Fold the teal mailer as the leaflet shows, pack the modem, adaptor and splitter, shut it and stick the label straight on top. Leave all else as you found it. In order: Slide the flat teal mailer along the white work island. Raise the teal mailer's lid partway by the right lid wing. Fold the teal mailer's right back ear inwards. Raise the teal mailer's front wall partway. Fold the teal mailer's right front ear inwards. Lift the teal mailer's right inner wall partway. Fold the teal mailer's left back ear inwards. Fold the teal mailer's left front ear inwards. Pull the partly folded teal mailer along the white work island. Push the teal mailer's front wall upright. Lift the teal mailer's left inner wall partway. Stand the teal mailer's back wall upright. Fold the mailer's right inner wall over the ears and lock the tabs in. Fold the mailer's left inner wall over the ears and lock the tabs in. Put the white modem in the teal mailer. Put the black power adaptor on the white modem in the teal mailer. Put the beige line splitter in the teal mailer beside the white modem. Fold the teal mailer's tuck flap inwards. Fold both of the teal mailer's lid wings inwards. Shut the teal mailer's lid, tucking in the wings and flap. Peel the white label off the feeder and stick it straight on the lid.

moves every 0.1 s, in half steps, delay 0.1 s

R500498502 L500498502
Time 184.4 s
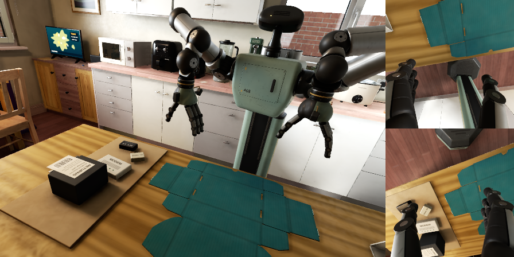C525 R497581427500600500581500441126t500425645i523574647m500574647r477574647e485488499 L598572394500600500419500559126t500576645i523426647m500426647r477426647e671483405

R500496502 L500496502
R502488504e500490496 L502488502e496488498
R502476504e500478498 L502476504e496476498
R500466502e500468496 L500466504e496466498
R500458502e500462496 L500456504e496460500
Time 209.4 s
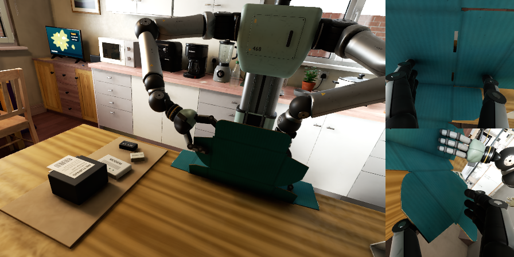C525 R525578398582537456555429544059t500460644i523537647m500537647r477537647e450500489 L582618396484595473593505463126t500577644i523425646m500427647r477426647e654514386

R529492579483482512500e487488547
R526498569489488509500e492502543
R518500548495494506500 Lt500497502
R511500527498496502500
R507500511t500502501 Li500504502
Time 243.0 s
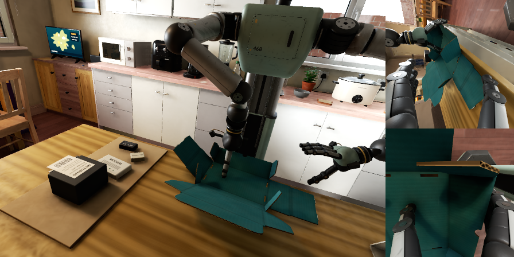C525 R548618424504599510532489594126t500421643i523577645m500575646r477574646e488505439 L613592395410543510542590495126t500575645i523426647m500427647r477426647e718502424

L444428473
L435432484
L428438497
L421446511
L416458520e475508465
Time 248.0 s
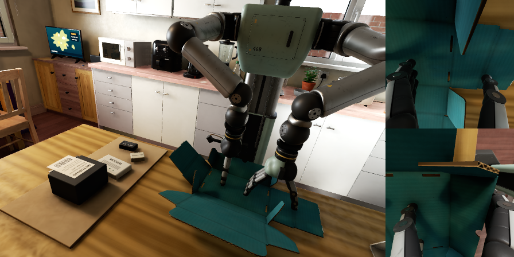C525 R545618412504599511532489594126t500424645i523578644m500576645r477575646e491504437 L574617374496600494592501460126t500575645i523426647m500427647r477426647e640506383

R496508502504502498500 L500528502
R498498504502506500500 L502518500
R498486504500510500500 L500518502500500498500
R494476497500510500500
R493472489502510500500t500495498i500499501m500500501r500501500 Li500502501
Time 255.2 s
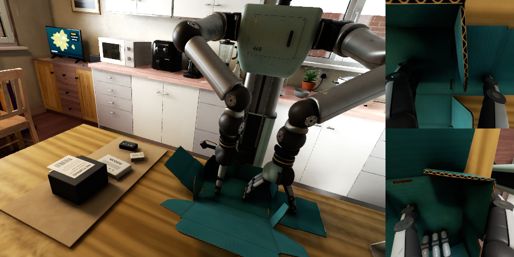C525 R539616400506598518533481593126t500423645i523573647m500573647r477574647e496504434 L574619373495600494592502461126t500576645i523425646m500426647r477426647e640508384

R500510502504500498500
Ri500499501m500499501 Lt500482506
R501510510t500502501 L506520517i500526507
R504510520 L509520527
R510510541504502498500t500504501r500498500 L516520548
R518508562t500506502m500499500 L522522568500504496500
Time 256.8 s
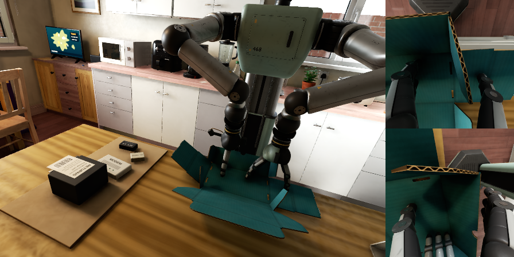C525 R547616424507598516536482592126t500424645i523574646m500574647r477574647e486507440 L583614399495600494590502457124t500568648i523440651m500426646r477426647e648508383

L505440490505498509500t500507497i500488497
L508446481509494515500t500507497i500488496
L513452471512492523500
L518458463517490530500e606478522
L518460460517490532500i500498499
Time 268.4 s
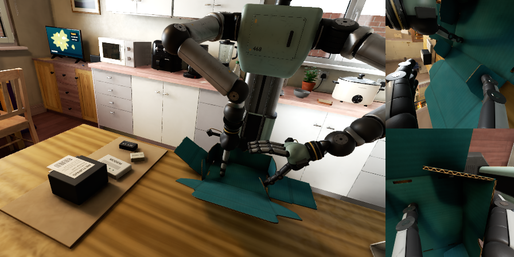C525 R546616425506598517532482593126t500425645i523574646m500575647r477575646e486506440 L570592385416553512553585491126t500575645i523426647m500426647r477426646e692514400

Rm500498501r500499501 L599498499500500496500
L600500509502500504500
Rm500497501 L602500522501500508500e561472552
Rr500498501 L602500530501502510500
Ri500500501 L597504537501502510500
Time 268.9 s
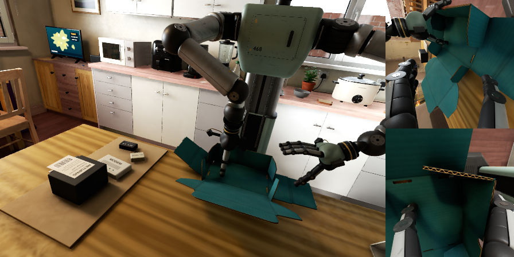C525 R546616425506598518532481593126t500424645i523574646m500574647r477575646e486506440 L598591388415551512550586492126t500575645i523426647m500426647r477426646e710505414

Rr500497501 L594512547503500510500
Rt500507503i500499501 L588516551503500510500
Rm500499500 L582518550501500508500
L562514540501500506500
Rt500508503i500497501 L544510528501500506500
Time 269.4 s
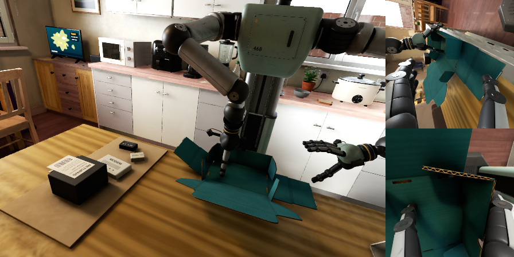C525 R546616425506598518532481593126t500424645i523575647m500572647r477573647e486506440 L622595400411543513543590493126t500575645i523426647m500426647r477426646e719500426

L523506516
Rm500501500r500499500
hold
hold
L500510498
L502524496
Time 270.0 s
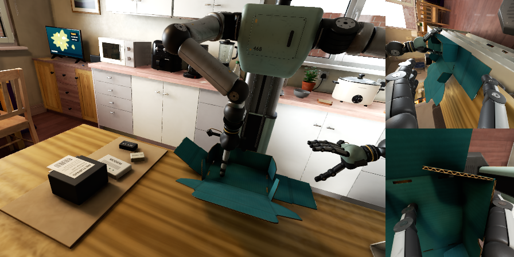C525 R546616425506598517532481593126t500424645i523574647m500574646r477573647e486506440 L625596402410542513541591493126t500575645i523426647m500426647r477426646e720500427

Ri500498500r500501500 L505542492
L505556490
L492552495
L480542500
L465524505
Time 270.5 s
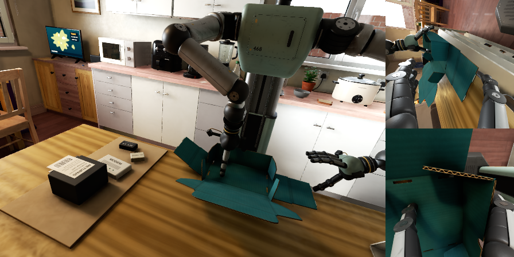C525 R546616424506598517532482593126t500425645i523573647m500574646r477575646e486506440 L624609400410542514541591494126t500575645i523426647m500426647r477426646e714509421

L457508508e486510483
Ri500500501r500498501 L461486508
L472464503
Ri500500501 L478440498
L479422492
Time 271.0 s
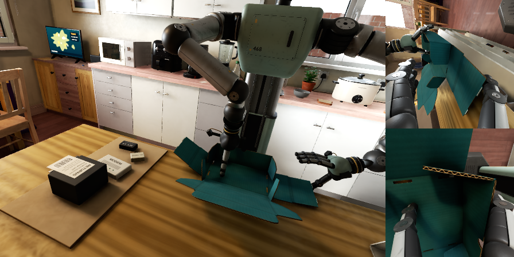C525 R546616424506598517532482593126t500424645i523575647m500574646r477575647e486506440 L616606401410542513541591493126t500576645i523426647m500426647r477426646e714507421

L471416485
L462418482
L449422485
L439426490
Ri500497501 L433436504
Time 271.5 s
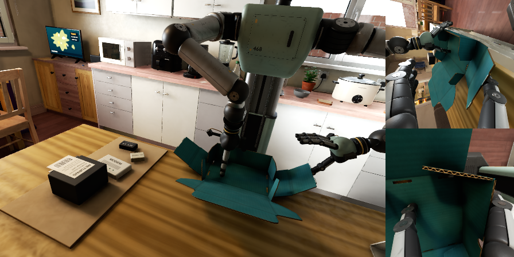C525 R546616425506598518532481593126t500424645i523576646m500574647r477574647e486506440 L605584398410542513542591494126t500576644i523426647m500426647r477426646e717501423

L426444513t500499501
Ri500496501 L420454522
Ri500497500r500498500 L419466524t500498501e470512461
L425478525
L444488519t500497501
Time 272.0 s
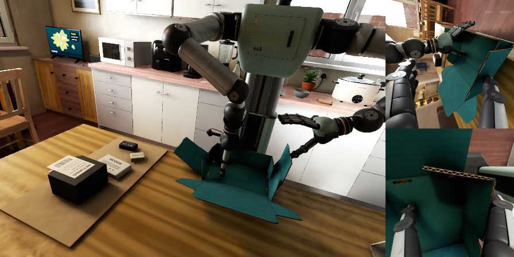C525 R546616425506598517532481593126t500424645i523572647m500574647r477573647e486506440 L585571402410542514542591493126t500577645i523426647m500426647r477426646e711503415

L491498505
L535506491t500498501
Ri500501500r500501500 L568520480
L585532474
Ri500501500 L589542474
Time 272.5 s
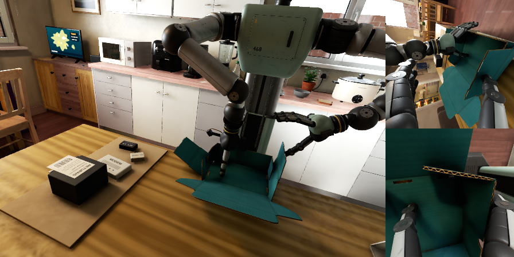C525 R546616424506598517532482593126t500425645i523573646m500574646r477573646e486506440 L591574400410542513542591493126t500575645i523426647m500426647r477426646e715501420

L582544480
L578530483t500501500
Ri500500501m500499501 L572512487t500501499
Rt500507503 L555496489
L535488491
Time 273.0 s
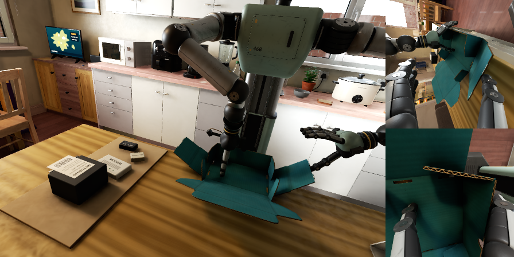C525 R546616424506598517532482593126t500425645i523575646m500575646r477574646e486506440 L613581395410542513541591493126t500575645i523426647m500426647r477426646e720497428

Rt500507503r500500501 L515490495
Rm500497501 L502496498
hold
Rr500499500
R500514504i500498500r500498500 L498498500
R496514498m500499500r500498500 L493498487498498498500
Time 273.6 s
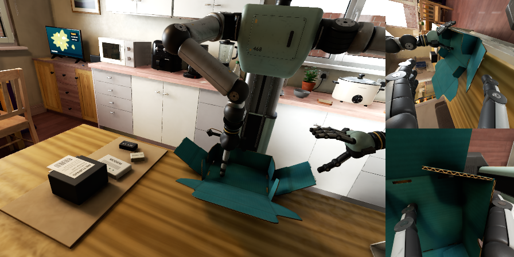C525 R546616425506598518532481593126t500424645i523575647m500573647r477575647e486506440 L616579394410542513541591493126t500576645i523426647m500426647r477426646e721496429

R495514489i500498500 L487498469496494498500
R490514475r500499500 L479498442494490495500
R486514460t500504501 L472498419493488493500
R480514454e526500484 L467498406491486493500
R478514452t500502500e530498481 L463498402489484493500
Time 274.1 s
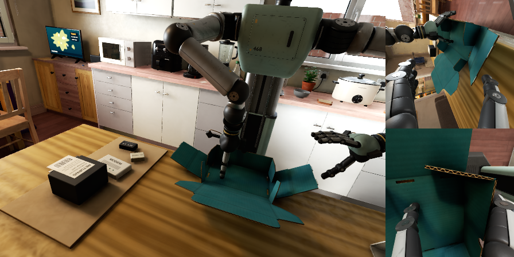C525 R544616418506598517531482593126t500428646i523574646m500574646r477574646e488505438 L612579379411546504545589492126t500576645i523426647m500426647r477426646e717499422

R480514454t500501500 L458506410489488493500e465512450
R480514458t500501500 L450514417489492493500e455516443
R483514468t500499500 L438528430489496493500
R486514481r500500501 L431546445489500493500
R491514493t500498500i500500501 L426550453488504495500
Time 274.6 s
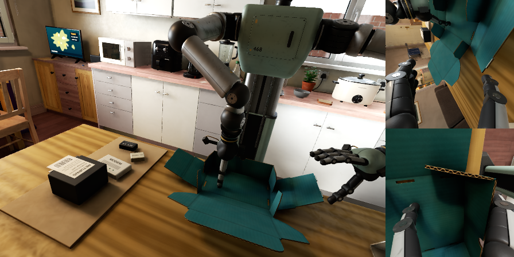C525 R540616406506598517531482593126t500427646i523574646m500574646r477574646e492503436 L598584356414551493551585487126t500576645i523426647m500426647r477426646e703506407

L430548459488504495500
Rt500497499 L446538473492502495500
Rr500498501 L465524483494502497500
Rt500497499i500498501 L485510493
Rt500496499m500500501r500498501
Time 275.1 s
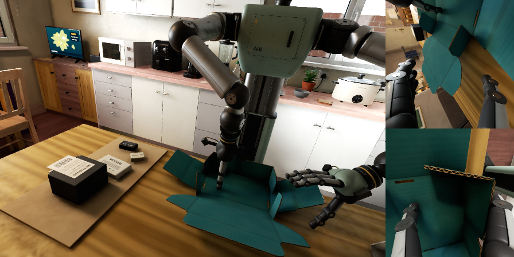C525 R540616405507598518531481593126t500427646i523575647m500573647r477575647e492503436 L584594348415553492553582479126t500576645i523426647m500426647r477426646e691513399

Rt500496498
Rr500498500
Ri500498500m500499500
hold
hold
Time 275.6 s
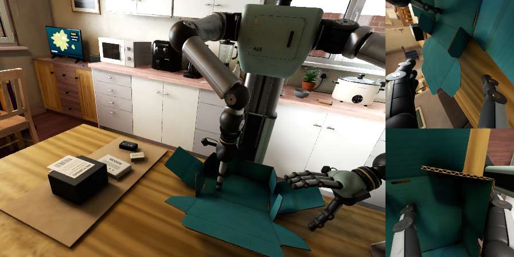C525 R540616405507598519531480593126t500421643i523573647m500574647r477573647e493504435 L584594347415553492553582479126t500576645i523426647m500426647r477426646e691513399

Rt500503501m500499500r500501500 L488506503500504502500
Rt500504502 L471512505500508504500
Rt500505502r500501500 L451522507499514506500
Rt500506503i500501500 L435530510499520508500
L430530513501522510500
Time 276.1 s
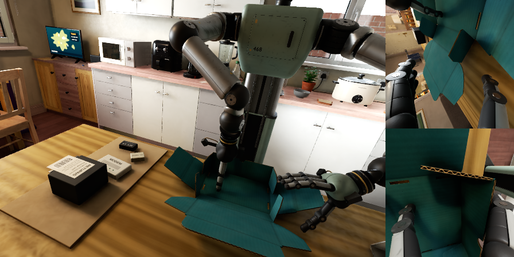C525 R540616405507598518531481593126t500421643i523573647m500574647r477575646e492504435 L576598349413549499548584475126t500576645i523426647m500426647r477426646e681518395

Rt500507503 L434524518501522510500
Rt500507503 L446514519499522508500
Rt500508503 L458504518500520504500
Rt500508504 L470500515500516502500
Rt500509504r500499500 L481498510500510502500
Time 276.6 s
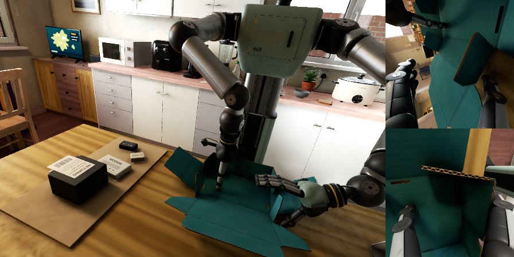C525 R540616405507598518531481593126t500422643i523575646m500574647r477575646e492504435 L562602354411543517536587467126t500576645i523426647m500426647r477426646e666523391

L491498505
Rt500509504r500498500
Rt500510504
hold
Rt500510504r500501500 L498498504500502500500t500501500i500499499m500499499r500499499
Rt500511504i500498500 L497494512492506501500t500504498i500495497m500495497r500495497
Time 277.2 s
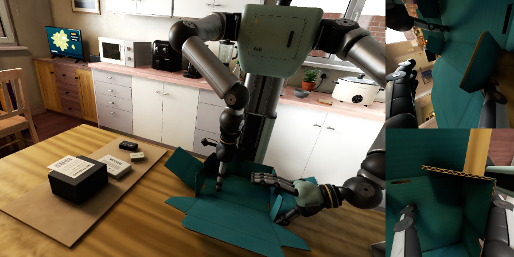C525 R540616405507598518531481593126t500422644i523575646m500574647r477573646e492503435 L560602354412542520534587465126t500577644i523426646m500426647r477426646e665523391

L498492522484512500500t500508495i500492495m500492495r500492495
Ri500499500 L499490528480516502500t500512492i500490494m500490493r500489494e501476492
Rt500511504i500500501 L501488530478518502500t500515489i500489493m500489492r500489493e501474490
L503490532476520500500t500513490r500492495
Rt500512505r500499501 L503492534476520500500t500506496
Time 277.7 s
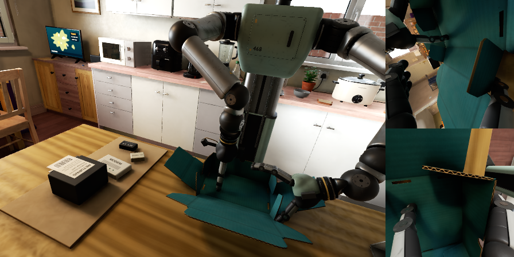C525 R540616405507598518531481593126t500423644i523575646m500574646r477574646e492503435 L561600361414546524526579445126t500592634i523413638m500413638r477413638e667517389

L505494535476520502500t500500501
L507496535476520502500t500497503i500499499r500499499
Rm500500501 L506496539476520502500t500495504
Rt500512504 L504498539478520502500t500494504
Rt500512504 L504502541478520502500t500493504
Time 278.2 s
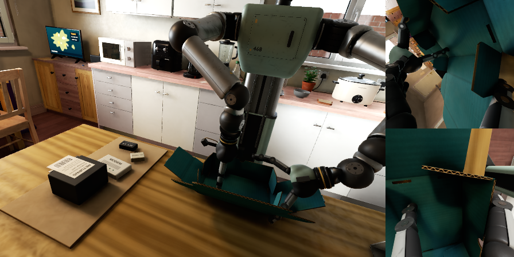C525 R540616404506598518531481593126t500424645i523575647m500575647r477575647e492503435 L564600370419551528514563424126t500595632i523411637m500411637r477411637e670511388

Ri500498500m500498500 L506504541478520502500t500493505
Rt500512504 L508506541478522502500t500493505
L510510539478524502500t500492505
Rt500512504m500499500 L511514537478522502500t500492505
Rr500498500 L509516533478522502500t500492506
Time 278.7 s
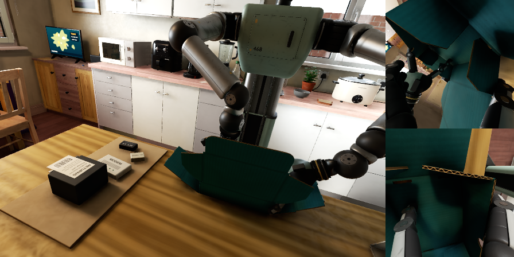C525 R540616404506598518531481593126t500424645i523573647m500574646r477575647e492503436 L568602378423557529499544410126t500593633i523411637m500411637r477411637e673507388

L507520527480520502500t500492506e494510499
L504520522482516502500
L500522522485508505500t500491505
Ri500500501 L494522520487502505500t500492505
L496524518490504503500
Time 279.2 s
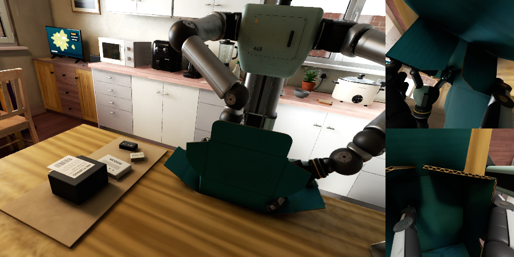C525 R540616405506598517532482593126t500425645i523574647m500574646r477573646e492503436 L570606381424560524491526404126t500591635i523405633m500411637r477411637e675508389

Rr500500501 L497522512492508503500t500495503i500503502r500501500
Ri500500499r500501500 L495518510i500504503m500501501r500502501
Rm500501500 Li500504503
Ri500501499
Ri500501500 Lt500494504
